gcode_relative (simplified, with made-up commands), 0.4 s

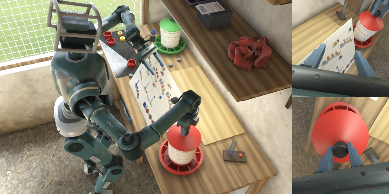R 440 -397 245, 0 0 -100, 75 66 0, 32. L 407 -53 320, 46 -64 -62, -81 -58 0, 68. Base. Camera 51 -1108 1346, 18 64 -75, 97 -25 2

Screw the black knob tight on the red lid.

T1 G91 G1 X0.0 Y0.0 Z-3.2 A0.0 B0.0 C-46.5 S0.0
